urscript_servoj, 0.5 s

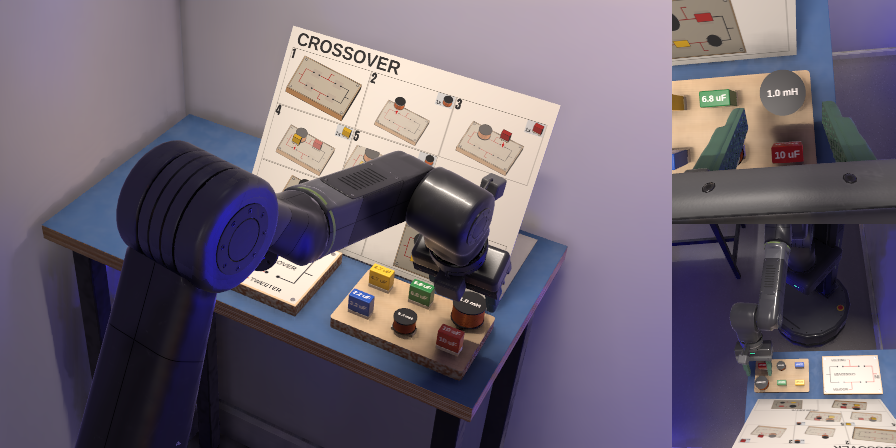R joints -32 35 71 5 46 -11, 628 297 92, 36 30 -88, 65 -76 0, 62. Torso joints 334. Base. Camera 88 -515 935, 31 73 -61, 93 -36 5
servoj([-0.5607, 0.6082, 1.2476, 0.0891, 0.8050, -0.1875])
rq_move(111)
set_torso([0.334])
set_base([0.000, 0.000, 0.0000])

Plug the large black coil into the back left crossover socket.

servoj([-0.5643, 0.6674, 1.2375, 0.0912, 0.7557, -0.1890])
set_base([0.000, 0.000, 0.0001])
